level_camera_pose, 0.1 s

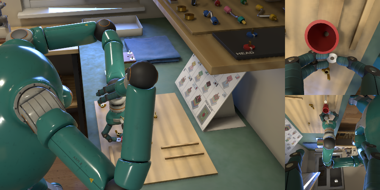R -59 545 911, -25 64 73, -95 1 -32, 126, tips 0 -75 146, 12 74 147, -12 74 147. L -96 859 1077, -1 100 0, -93 -1 -36, 14, tips 0 16 130, 12 -15 130, -12 -15 130. Base. Camera 877, 0 52 86, 100 0 0
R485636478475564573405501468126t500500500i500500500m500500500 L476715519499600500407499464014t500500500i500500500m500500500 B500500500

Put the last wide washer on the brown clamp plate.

L476710522499600500408499461000t500497498i500503499m500502499
